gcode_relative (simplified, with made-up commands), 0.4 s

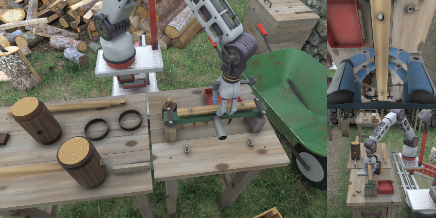R 732 404 140, 0 0 -100, 100 0 0, 24, tips 19 -19 146, 18 21 146, -18 20 146, -18 -20 146. Base. Camera 1194 147 739, -63 5 -78, 11 99 -3

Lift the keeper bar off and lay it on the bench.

G91 G1 X-0.1 Y-0.1 Z22.3 A0.0 B0.0 C0.0 S8.9
